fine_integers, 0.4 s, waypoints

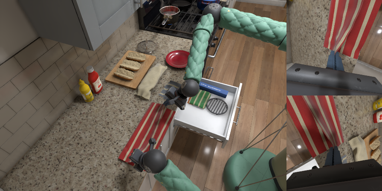R 790 -140 503, 55 -17 -82, 72 -39 57, 2. L 939 199 501, 49 -29 -82, -74 35 -57, 2. Base. Camera 805 517 1366, 11 -64 -76, -99 -7 -8
78993,-14049,50346,22319,13797,5528,187,93936,19874,50107,-14609,23384,-7768,186,0,0,0

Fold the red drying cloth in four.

78892,-14169,50177,22291,13717,5550,0,93816,19952,50080,-14578,23341,-7832,24,0,-7,-3
